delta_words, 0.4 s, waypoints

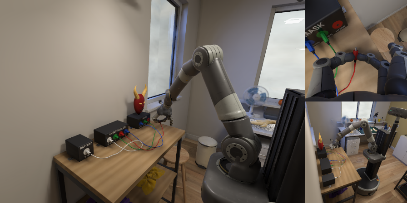R 78 444 1061, -21 89 41, 92 4 40, 5, tips 0 -16 157, 30 98 174, 0 12 159, -30 97 176. Base. Camera 1342, 1 25 97, 100 -5 0

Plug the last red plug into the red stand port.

R left 8 away 6 tipnear 2 ccw 24 close 5t500517489i500497502m500472480r500499501 B500500500
